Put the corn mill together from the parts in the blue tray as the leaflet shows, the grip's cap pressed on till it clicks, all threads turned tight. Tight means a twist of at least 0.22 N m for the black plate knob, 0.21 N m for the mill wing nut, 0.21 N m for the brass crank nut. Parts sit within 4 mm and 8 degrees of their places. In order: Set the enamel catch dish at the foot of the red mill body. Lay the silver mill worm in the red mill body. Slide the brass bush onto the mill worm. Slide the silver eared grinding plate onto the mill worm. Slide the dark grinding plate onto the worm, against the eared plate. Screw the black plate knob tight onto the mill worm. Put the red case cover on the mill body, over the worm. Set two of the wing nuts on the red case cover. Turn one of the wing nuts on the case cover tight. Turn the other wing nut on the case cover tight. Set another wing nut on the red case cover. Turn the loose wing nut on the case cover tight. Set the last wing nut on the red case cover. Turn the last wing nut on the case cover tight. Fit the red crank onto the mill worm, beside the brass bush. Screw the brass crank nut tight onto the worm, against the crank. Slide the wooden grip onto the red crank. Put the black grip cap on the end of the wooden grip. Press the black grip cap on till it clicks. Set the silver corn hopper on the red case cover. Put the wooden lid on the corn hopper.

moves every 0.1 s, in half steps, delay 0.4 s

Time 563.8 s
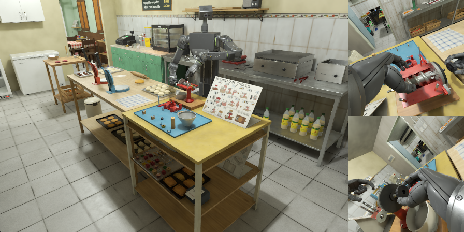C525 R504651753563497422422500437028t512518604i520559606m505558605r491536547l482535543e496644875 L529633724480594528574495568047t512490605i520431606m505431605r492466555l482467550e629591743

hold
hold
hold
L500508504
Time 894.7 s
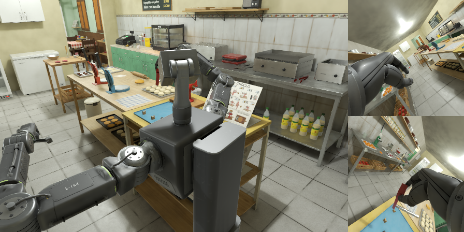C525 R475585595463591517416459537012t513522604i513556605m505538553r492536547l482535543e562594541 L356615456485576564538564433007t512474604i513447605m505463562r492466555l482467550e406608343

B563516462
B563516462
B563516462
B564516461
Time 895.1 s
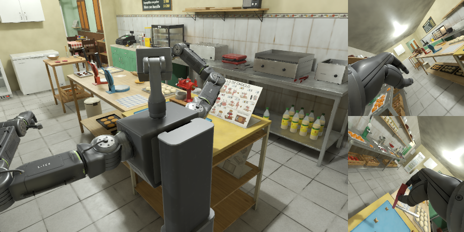C525 R471585612465591521421459546012t513522604i513556605m505538553r492536547l482535543e552594548 L338615486492576565530564429007t512474604i513447605m505463562r492466555l482467550e375608368

B564516461
B562516462
B561516463
B560515463
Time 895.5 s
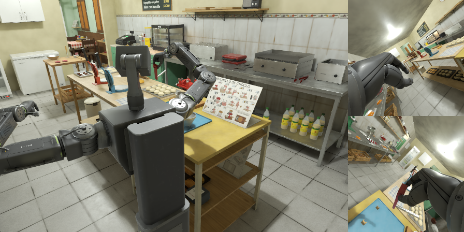C525 R469585632468591526428459556012t513522604i513556605m505538553r492536547l482535543e539594560 L320615525501576565520564426007t512474604i513447605m505463562r492466555l482467550e339608407

B559515464
B557515466
B555514467
B553513468
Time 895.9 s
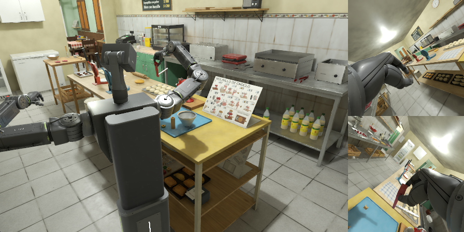C525 R469585647471591529434460563012t513522604i513556605m505538553r492536547l482535543e533594567 L310615556507576565513564424007t512474604i513447605m505463562r492466555l482467550e320608433

B551513469
B548513471
B544512473
B541511475
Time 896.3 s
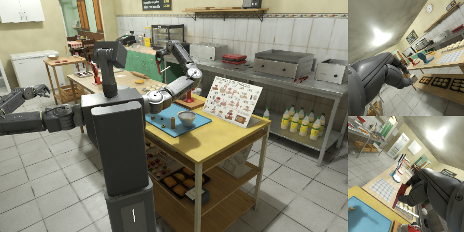C525 R471585664474591531441460570012t513522604i513556605m505538553r492536547l482535543e526594577 L303615590514576564505564423007t512474604i513447605m505463562r492466555l482467550e299608466

B538510477
B534509479
B530508481
B527508484
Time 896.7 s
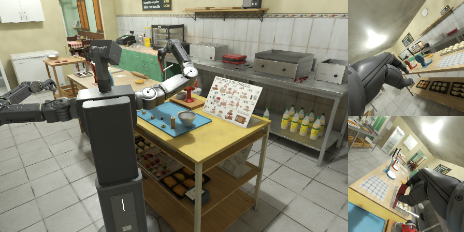C525 R473585677477591533447460575012t513522604i513556605m505538553r492536547l482535543e521594586 L300615618520576562498564423007t512474604i513447605m505463562r492466555l482467550e285608496

B523507486
B519505489
B514504491
B510503494
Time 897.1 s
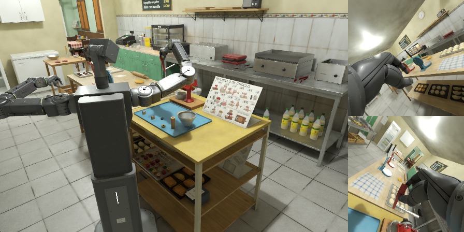C525 R476585686479591535452460578012t513522604i513556605m505538553r492536547l482535543e518594592 L300615638523576561493564423007t512474604i513447605m505463562r492466555l482467550e277608518

B506502496
hold
hold
R505498497503504501500
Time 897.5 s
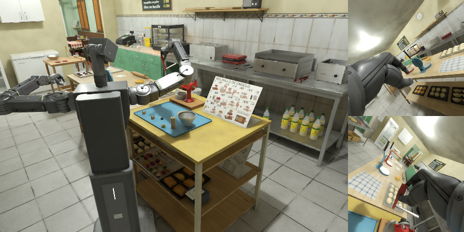C525 R478585691480591535454460579012t513522604i513556605m505538553r492536547l482535543e516594597 L300615649526576560491564423007t512474604i513447605m505463562r492466555l482467550e272608532

R512502501504508500500
R522508509512516501500
R536512514516522501500
R546516518521530503500
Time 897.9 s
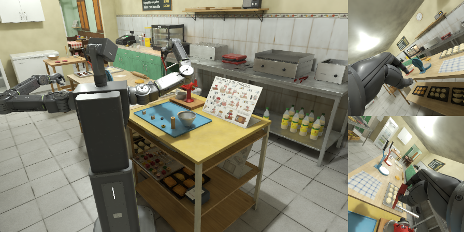C525 R478585691481591536455459579012t513522604i513556605m505538553r492536547l482535543e516594597 L300614649526576560491564424007t512474604i513447605m505463562r492466555l482467550e272608533

R556518519524536504500
R559522520527540505500
R561524524527542505500
R559522525527542505500
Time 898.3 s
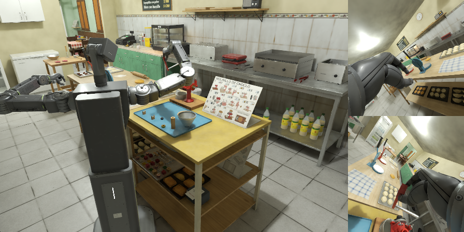C525 R482587693484589543463454581012t513522604i513556605m505538553r492536547l482535543e517596595 L300615649526576560491564424007t512474604i513447605m505463562r492466555l482467550e272608533

R559524525527540505500
R559522525529540504500
R558522523528540502500
R559522525528542502500
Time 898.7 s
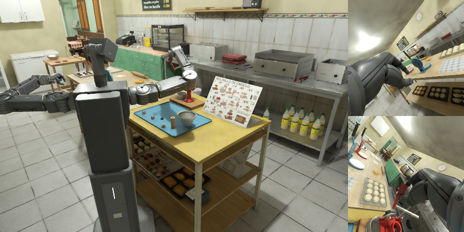C525 R494591699494580559486441579012t513522604i513556605m505538553r492536547l482535543e521601589 L300615649526576560490564424007t512474604i513447605m505463562r492466555l482467550e272608533

R559522525528542502500
R557524526529542504500
R557522526529542504500
R558522528529542504500
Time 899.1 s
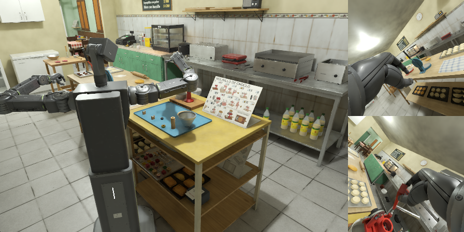C525 R505595704508571570505429570012t513522604i513556605m505538553r492536547l482535543e522604588 L300615649526576560490564424007t512474604i513447605m505463562r492466555l482467550e272608533

R560522527529542504500
R558522528528542502500e476508543
R558522528528542502500e472508552
R558522528528544502500e465510557
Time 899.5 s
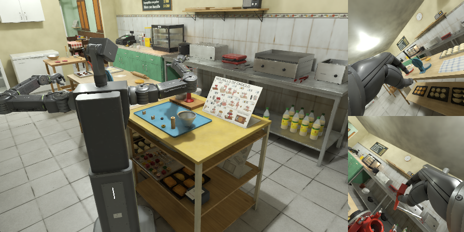C525 R514599708521561576520421558012t513522604i513556605m505538553r492536547l482535543e522606590 L300615649526576560491564424007t512474604i513447605m505463562r492466555l482467550e272608533

R559522529529544504500e457512563
R559522529529544504500e451514568
R558522528527542505500e439520572
R558528523524540504500e437522568
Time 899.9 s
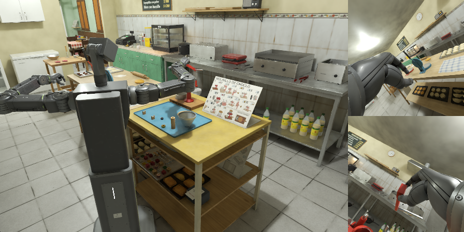C525 R524603714538550578534414539012t513522604i513556605m505538553r492536547l482535543e519607596 L300615649526576560490564424007t512474604i513447605m505463562r492466555l482467550e272608533

R554534516521536506500
R547536506515528508500
R536536496507516510500
R527534487501508511500
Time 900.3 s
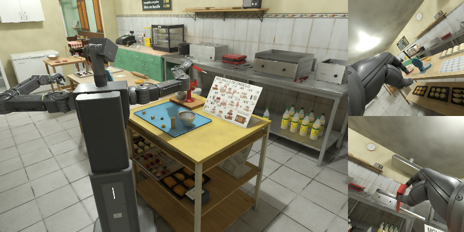C525 R535607719555540573543411517012t513522604i513556605m505538553r492536547l482535543e511610606 L300615649526576560491564424007t512474604i513447605m505463562r492466555l482467550e272608533

R520532481498502510500
R515530480495498509500
R510528480494494510500
R506524481494492510500
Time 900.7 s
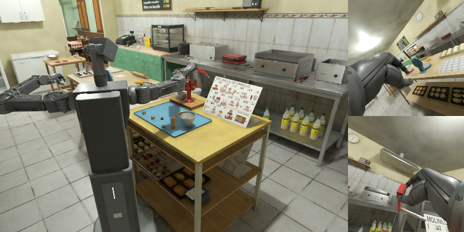C525 R542614721562538568549413504012t513522604i513556605m505538553r492536547l482535543e504613614 L300615649526576560491564424007t512474604i513447605m505463562r492466555l482467550e272608533

R505522482493492508500
R504520480493492508500
R503520479493490508500
R501520479493490508500
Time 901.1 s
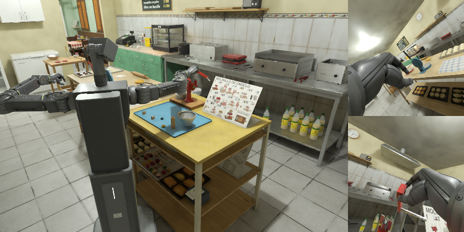C525 R545620718558544568554416508012t513522604i513556605m505538553r492536547l482535543e507615610 L300615649526576560491564424007t512474604i513447605m505463562r492466555l482467550e272608533

R502520481493490508500
R502520481493490508500
R502520481495490507500
R502520481495490507500
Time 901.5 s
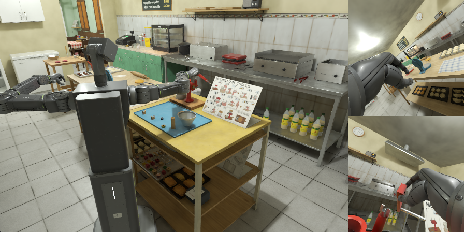C525 R545624716553549569558419513012t513522604i513556605m505538553r492536547l482535543e510615607 L300615649526576560491564424007t512474604i513447605m505463562r492466555l482467550e272608533

R502518481492490506500
R504518480492490506500
R502518481493490508500
R502520481493490508500
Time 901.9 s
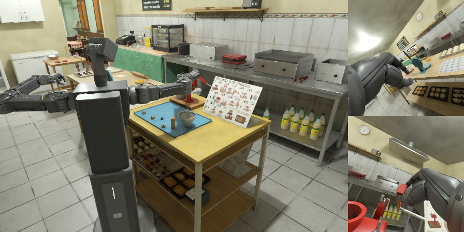C525 R546628713547554570560423520012t513522604i513556605m505538553r492536547l482535543e514615602 L300615649526576560490564424007t512474604i513447605m505463562r492466555l482467550e272608533

R502520481493490508500
R502520481492490506500
R502518481495492507500
R502518481495492507500
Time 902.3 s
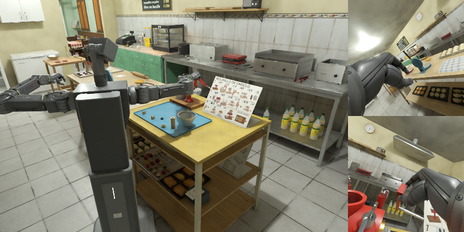C525 R546632711540559570562427526012t513522604i513556605m505538553r492536547l482535543e517615598 L300615649526576560490564424007t512474604i513447605m505463562r492466555l482467550e272608533

R502518481493490508500
R502520481493490508500
R502520481493490508500
R502520481492490506500
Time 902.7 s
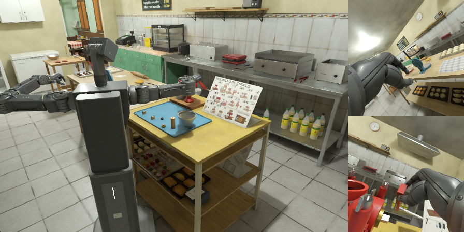C525 R547636708533564569564431533012t513522604i513556605m505538553r492536547l482535543e519614594 L300615649526576560490564424007t512474604i513447605m505463562r492466555l482467550e272608533

R502520481492490506500
R502518481495490507500
R502518481495490507500
R502518481493490508500
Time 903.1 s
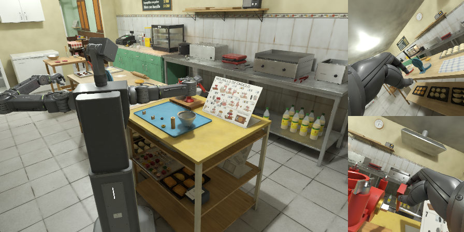C525 R547640705527568568565435539012t513522604i513556605m505538553r492536547l482535543e521614591 L300615649526576560490564424007t512474604i513447605m505463562r492466555l482467550e272608533

R502520481493490508500
R502520481493490508500
R504520480495492507500
R503516483494492505500
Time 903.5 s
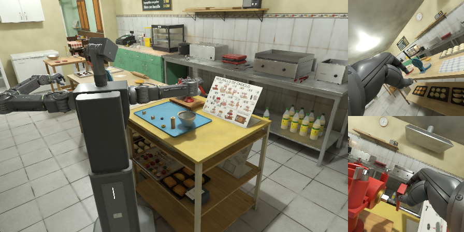C525 R547644702519572566565440546012t513522604i513556605m505538553r492536547l482535543e523614588 L300615649526576560490564424007t512474604i513447605m505463562r492466555l482467550e272608533

R502514486495492504500
hold
R499502494498498501500
Rt501534484i507464481
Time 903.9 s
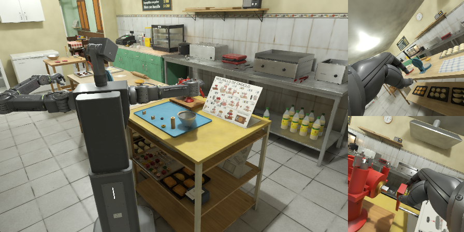C525 R548648700513575565566445551012t513522604i513556605m505538553r492536547l482535543e523614586 L300615649526576560490564424007t512474604i513447605m505463562r492466555l482467550e272608533

hold
R498496496500500500500
hold
hold
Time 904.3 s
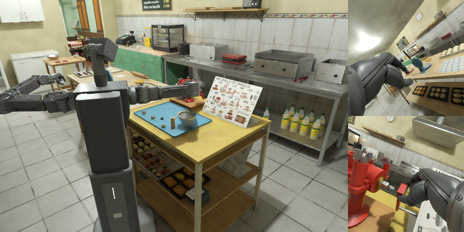C525 R548650699510577563565447554012t513522604i513556605m505538553r492536547l482535543e524613585 L300615649526576560490564424007t512474604i513447605m505463562r492466555l482467550e272608533

hold
Rt506534484
R498496496504500503500
R496496497506500504500
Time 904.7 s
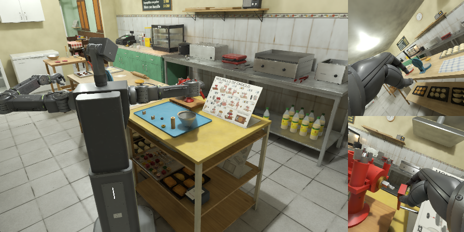C525 R548650699509577563565447555012t510522604i513556605m505538553r492536547l482535543e524613585 L300615649526576560490564424007t512474604i513447605m505463562r492466555l482467550e272608533

R496496497508498507500
R495496498508498507500
R496496497508498507500
R495496498510500506500
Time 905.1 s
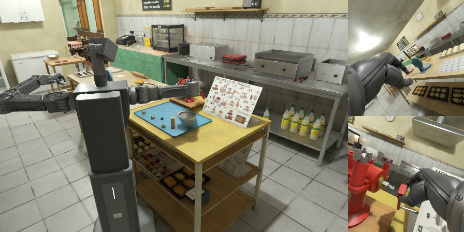C525 R548650699509576564566447554012t511522604i513556605m505538553r492536547l482535543e524613584 L300615649526576560490564424007t512474604i513447605m505463562r492466555l482467550e272608533

R493496499511500508500
R492496502508500507500
R491498504
R490496507
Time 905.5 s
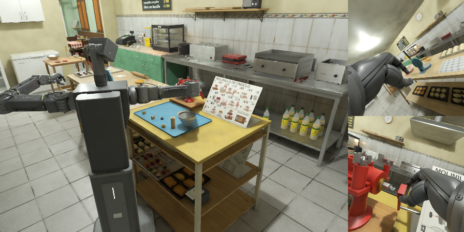C525 R547650699505574568568448552012t511522604i513556605m505538553r492536547l482535543e524614584 L300615649526576560490564424007t512474604i513447605m505463562r492466555l482467550e272608533

R488496508
R488496508
R488496508t506534484i507465481
R488496508
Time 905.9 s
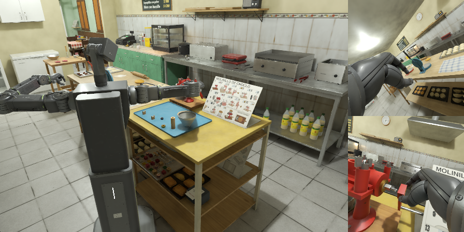C525 R546650700502572570570449550012t511522604i513556605m505538553r492536547l482535543e524614585 L300615649526576560490564424007t512474604i513447605m505463562r492466555l482467550e272608533

R488496508
R488496508
R489496510
R489496510
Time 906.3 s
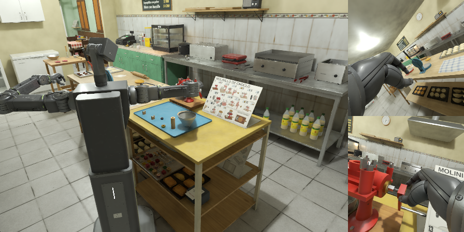C525 R544650702502572570570449550012t512522604i513556605m505538553r492536547l482535543e523614586 L300615649526576560490564424007t512474604i513447605m505463562r492466555l482467550e272608533

R489496510
R490496507
R490494507
R488494508
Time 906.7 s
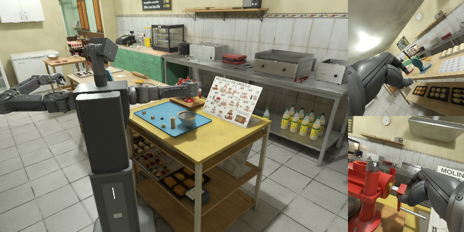C525 R542650704502572570570449550012t513522604i512556605m505538553r492536547l482535543e523615587 L300615649526576560490564424007t512474604i513447605m505463562r492466555l482467550e272608533

R488494508
R486494509
R488494508
R491494504
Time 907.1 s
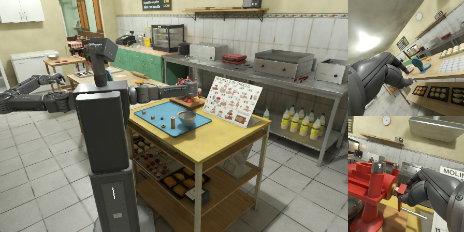C525 R541650706502572570570449550012t513522604i512556605m505538553r492536547l482535543e522615589 L300615649526576560490564424007t512474604i513447605m505463562r492466555l482467550e272608533

hold
hold
hold
R496496500499500503500
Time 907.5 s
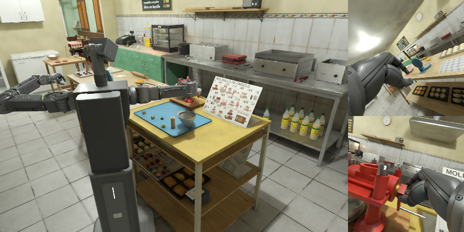C525 R540650708502572570570449550012t512522604i512556605m505538553r492536547l482535543e521616591 L300615649526576560490564424007t512474604i513447605m505463562r492466555l482467550e272608533

R496496500498500505500
R497496499492500511500e497488508
R498494501487500515500
R498494501482500522500t506535484
R500494500479500526500
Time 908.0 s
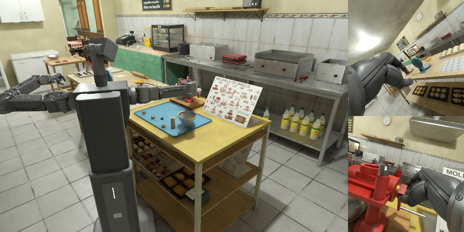C525 R540650708502572569570449550012t511522604i512556605m505538553r492536547l482535543e520616592 L300614649526576560490564424007t512474604i513447605m505463562r492466555l482467550e272608533

R500494500477500527500
R501494502477500527500
R501494502477500527500
R501494502478500528500
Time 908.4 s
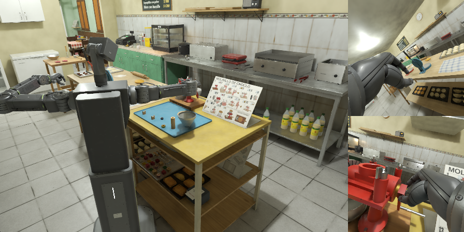C525 R540650708496576565574458553012t511522604i512556605m505538553r492536547l482535543e520614593 L300614649526576560490564424007t512474604i513447605m505463562r492466555l482467550e272608533

R500494500479500526500
R498494501483498524500t507535484i507465482
R497494499486498518500
R497494499491500513500
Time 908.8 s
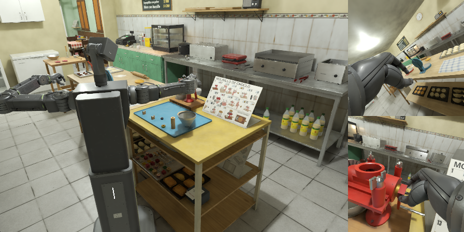C525 R540650708482583553579480558012t511522604i513556605m505538553r492536547l482535543e517611597 L300615649526576560491564424007t512474604i513447605m505463562r492466555l482467550e272608533

R497496499495500507500
hold
hold
hold
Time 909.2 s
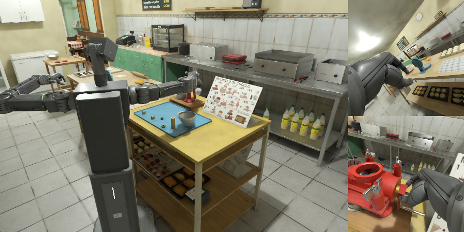C525 R540650708472585545580495559012t511522604i512556605m505538553r492536547l482535543e515611601 L300615649526576560490564424007t512474604i513447605m505463562r492466555l482467550e272608533

Rt508535483
hold
R495496498t504519494i503481493
Rt499500500i500499500
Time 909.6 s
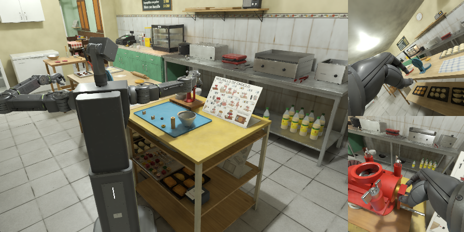C525 R540650708469585543580499560012t511522604i512556605m505538553r492536547l482535543e514611602 L300614649526576560490564424007t512474604i513447605m505463562r492466555l482467550e272608533

Rt500499500i500501500
Rt500498500i500501500
Rt501498500i501501500
Rt501497500i501501500
Rt501492500i501507499m500499504r500498502l500498502
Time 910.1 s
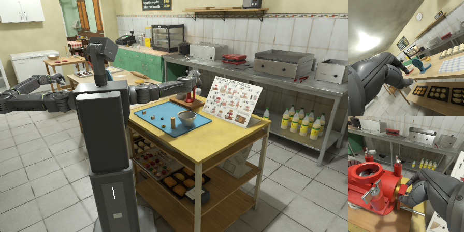C525 R540650708469585543580499560013t511522604i512557606m505538553r492536547l482535543e514611602 L300614649526576560490564424007t512474604i513447605m505463562r492466555l482467550e272608533

Ri500508499m500498506r500499503l501498503
Rt501495500i500505500m500498506r500498506l500498505
Ri500501500m500500505
Rm500501504r500500503l500499502
